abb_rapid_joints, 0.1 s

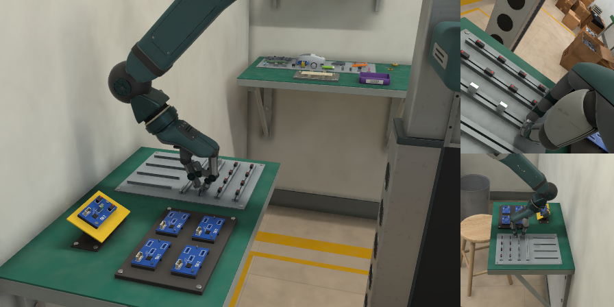R joints 86 81 54 83 -169, 75 -497 22, -11 2 -99, 8 100 2, 0, tips 15 36 124, 16 54 126, 6 44 72. Torso joints 755. Base. Camera 797 -257 427, -88 -22 -41, -25 97 0
MoveAbsJ [85.9,81.0,54.3,83.1,-169.3], vmax, fine, tool0;
g_MoveTo 0.0;
Set_thumb [15.4,36.1,124.3];
Set_index [16.2,54.4,125.7];
Set_middle [6.5,43.7,72.1];
Set_torso [755.2];
Set_base [0.0,0.0,0.0];

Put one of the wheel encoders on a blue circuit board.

MoveAbsJ [85.9,80.6,54.6,83.2,-169.3], vmax, fine, tool0;
Set_thumb [15.0,37.5,124.3];
Set_index [16.0,52.5,125.1];
Set_middle [6.5,43.7,72.5];
